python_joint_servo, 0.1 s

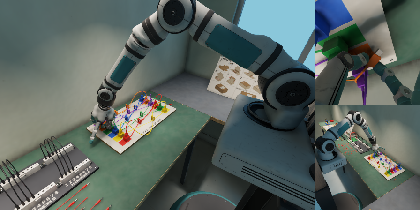R joints -11 59 85 -20 16 23, 728 106 805, 35 -3 -94, 93 12 35, 78, tips 0 -9 147, 112 -36 129, 8 16 149, -67 92 131, -54 -17 147. Torso joints 735. Base. Camera 162 532 1367, 41 -74 -54, -85 -52 7
arm.servo_j([-0.191, 1.034, 1.492, -0.350, 0.279, 0.401])
arm.gripper.move(0.078)
arm.move_thumb(0.000, -0.009, 0.147)
arm.move_index(0.112, -0.036, 0.129)
arm.move_middle(0.008, 0.016, 0.149)
arm.move_ring(-0.067, 0.092, 0.131)
arm.move_little(-0.054, -0.017, 0.147)
torso.move(0.735)
base.move(0.000, 0.000, 0.000)

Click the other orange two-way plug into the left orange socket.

arm.servo_j([-0.195, 1.026, 1.488, -0.356, 0.303, 0.419])
arm.gripper.move(0.064)
arm.move_thumb(0.000, 0.001, 0.142)
arm.move_index(0.111, -0.036, 0.130)
arm.move_middle(0.001, 0.001, 0.141)
arm.move_ring(-0.069, 0.095, 0.129)
